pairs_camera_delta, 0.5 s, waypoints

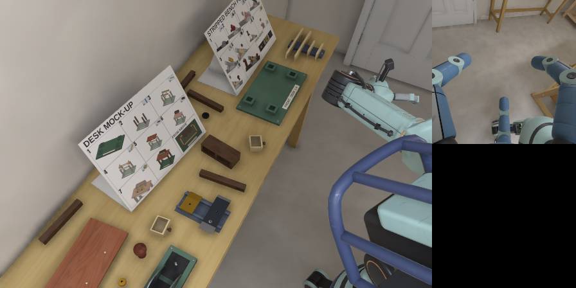R 495 -116 1063, 79 5 61, 28 86 -43, 93, tips 0 -60 146, 45 26 147, -45 26 147. Base. Camera 1167, 1 -59 -80

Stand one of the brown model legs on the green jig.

position x=-35 y=+20 z=+22 rotation rx=+9.5 ry=-12.9 rz=+13.5 grip=-34 thumb thumb_x=+0 thumb_y=+19 thumb_z=+0 index index_x=-14 index_y=-8 index_z=+0 middle middle_x=+14 middle_y=-8 middle_z=+0
